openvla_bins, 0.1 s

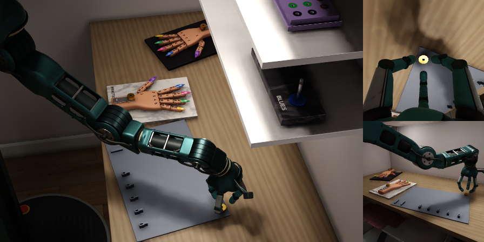R 121 236 1635, -1 70 72, -98 13 -14, 39, tips 0 -28 152, 24 14 152, -24 14 152. Base. Camera 1389, 0 -70 -72

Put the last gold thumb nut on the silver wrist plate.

128 131 132 128 129 129 68 128 128 128 128 128 128 128 128 128 128 128 128
